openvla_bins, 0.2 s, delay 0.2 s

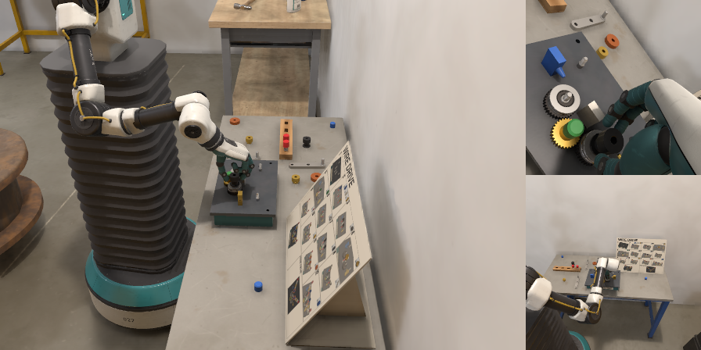R -81 2 1381, -1 84 55, 93 -19 31, 30, tips 15 24 124, 24 69 125, 6 69 125, -10 40 66, -22 39 59. Base. Camera 1696, 0 -82 -57

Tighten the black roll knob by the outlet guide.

128 128 128 127 64 83 79 128 128 128 128 128 128 128 128 128 128 128 128 128 128 128 128 128 128
